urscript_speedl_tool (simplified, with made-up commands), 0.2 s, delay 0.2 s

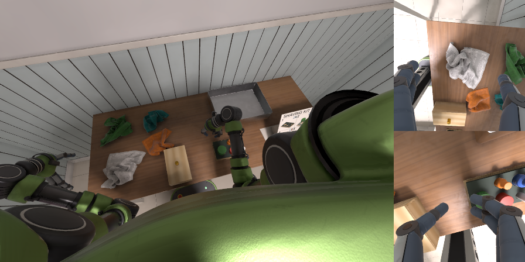R 86 765 341, 1 100 0, 100 -1 1, 36, tips 0 -27 146, 12 26 147, -12 26 146. L -567 646 110, 0 100 0, -23 0 97, 126, tips 0 75 145, 12 -74 147, -12 -74 147. Base. Camera 935, 0 90 43, 100 0 0

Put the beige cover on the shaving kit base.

right: speedl(in_tool([-0.065, -0.130, 0.007, 0.00, 0.01, -0.56]), a=5)
right: rq_move(180)
right: set_thumb([0.000, -0.005, 0.000])
right: set_index([0.000, 0.009, 0.001])
right: set_middle([0.000, 0.000, 0.000])
left: speedl(in_tool([0.000, 0.000, 0.000, 0.00, 0.00, 0.00]), a=5)
left: rq_move(0)
left: set_thumb([0.000, 0.000, 0.000])
left: set_index([0.000, 0.000, 0.000])
left: set_middle([0.000, 0.000, 0.000])
set_base([0.000, 0.000, 0.00])
